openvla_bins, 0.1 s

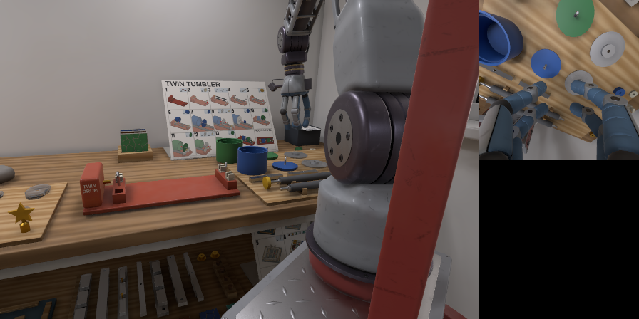R 179 -110 899, 9 98 20, 56 -22 80, 34, tips 18 -25 147, 18 25 147, -18 24 146, -18 -25 146. Base. Camera 290, 3 -96 -28

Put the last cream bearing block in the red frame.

148 130 138 127 135 131 68 128 128 128 128 128 128 128 128 128 128 128 128 128 128 128
